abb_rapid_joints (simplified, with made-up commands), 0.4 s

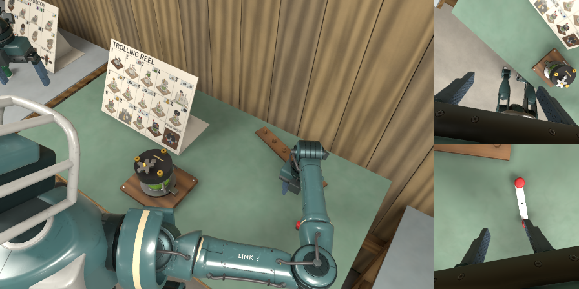R joints 122 98 -122 98 -94 91 31, 334 -550 100, -1 1 -100, -50 -87 0, 61. L joints 147 33 -122 81 -46 102 -140, 438 208 415, -1 0 -100, 0 -100 0, 110. Torso joints 371. Base. Camera -223 -403 990, 64 9 -77, 11 -99 -3
T_ROB_R: MoveAbsJ [122.3,97.6,-121.6,97.9,-93.6,91.4,31.2], v10, fine, tool0;
T_ROB_R: g_MoveTo 60.9;
T_ROB_L: MoveAbsJ [147.0,32.8,-121.8,81.0,-45.5,102.1,-140.4], v10, fine, tool0;
T_ROB_L: g_MoveTo 110.0;
Set_torso [370.9];
Set_base [0.0,0.0,0.0];

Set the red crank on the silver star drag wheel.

T_ROB_R: MoveAbsJ [117.8,96.8,-124.3,88.4,-93.0,83.2,22.2], v200, fine, tool0;
Set_base [0.1,-0.1,0.0];
